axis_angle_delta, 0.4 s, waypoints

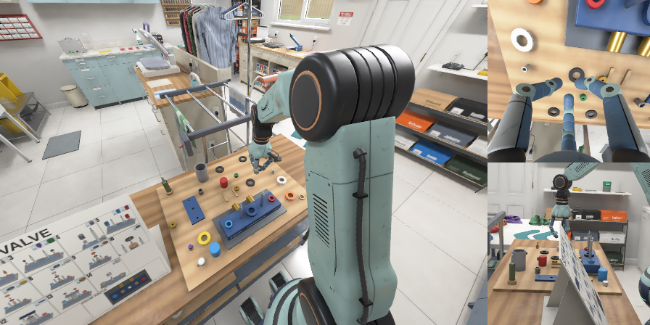R 422 -160 121, -1 1 -100, 40 92 0, 24, tips 0 -20 147, 17 10 146, -17 10 146. Base. Camera 43 165 634, 60 -39 -69, -55 -84 0

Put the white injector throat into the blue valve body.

position: 0.8 -10.9 -6.2; rotation: -0.07 0.01 -1.00 6.8; gripper: 2.4; thumb: 0.0 0.0 0.0; index: 0.0 0.0 0.0; middle: 0.0 0.0 0.0
base: 0.0 0.0 0.0
